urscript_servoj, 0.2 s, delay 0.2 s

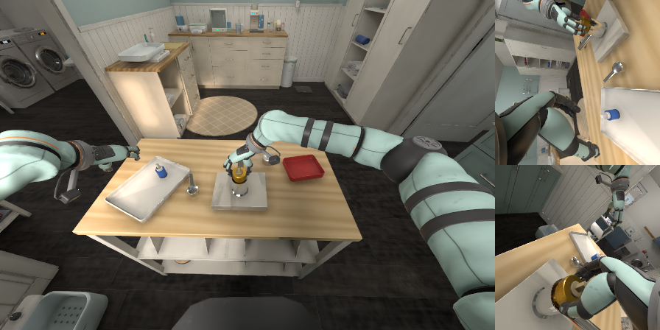R joints 86 38 -73 84 121 -63 -16, 511 21 930, 1 -1 -100, 1 100 -1, 41, tips 12 13 105, 19 67 106, 3 67 105. L joints 19 82 -3 124 81 -68 3, 492 361 1003, 43 38 -82, -66 75 0, 59, tips 13 -3 105, 18 -75 105, 4 -75 105. Torso joints 230. Camera 152 1 1353, 68 -1 -73, -1 -100 0
servoj([1.5018, 0.6672, -1.2726, 1.4687, 2.1088, -1.1056, -0.2710]) # right
rq_move(124) # right
set_thumb([0.012, 0.013, 0.105]) # right
set_index([0.019, 0.067, 0.106]) # right
set_middle([0.003, 0.067, 0.105]) # right
servoj([0.3377, 1.4306, -0.0557, 2.1632, 1.4062, -1.1801, 0.0548]) # left
rq_move(69) # left
set_thumb([0.013, -0.003, 0.105]) # left
set_index([0.018, -0.075, 0.105]) # left
set_middle([0.004, -0.075, 0.105]) # left
set_torso([0.230])

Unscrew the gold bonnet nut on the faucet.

servoj([1.5046, 0.4694, -1.1634, 1.0881, 2.5230, -1.6523, -0.8336]) # right
rq_move(121) # right
set_thumb([0.012, 0.012, 0.105]) # right
set_index([0.019, 0.068, 0.106]) # right
set_middle([0.003, 0.068, 0.105]) # right
servoj([0.3402, 1.4308, -0.0576, 2.1650, 1.4054, -1.1824, 0.0580]) # left
set_thumb([0.013, -0.004, 0.105]) # left
set_index([0.018, -0.074, 0.105]) # left
